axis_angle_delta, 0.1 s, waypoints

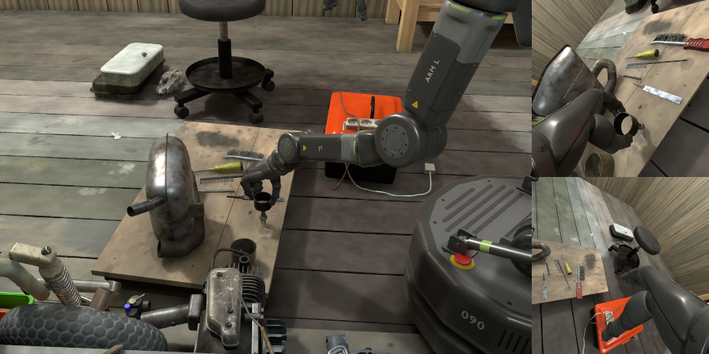R 604 5 603, 0 0 -100, 100 0 0, 96, tips 15 -12 123, 21 106 124, 4 106 125, -13 107 122, -28 104 102. L 568 307 190, 0 0 -100, -96 -29 0, 41, tips 15 -17 124, 24 -73 125, 6 -73 125, -9 -41 57, -21 -40 52. Camera -199 960 965, 62 -53 -58, -65 -76 0

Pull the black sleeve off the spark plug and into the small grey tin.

right position: 0.0 0.1 0.0; rotation: -0.85 -0.18 0.49 0.1
left position: -4.0 6.8 0.5; rotation: 0.45 -0.88 -0.14 0.3; gripper: 2.6; thumb: 0.1 -1.5 -0.2; index: -0.1 0.8 -0.2; middle: 0.0 0.7 -0.2; ring: 0.0 0.0 0.0; little: 0.0 -0.1 -0.1
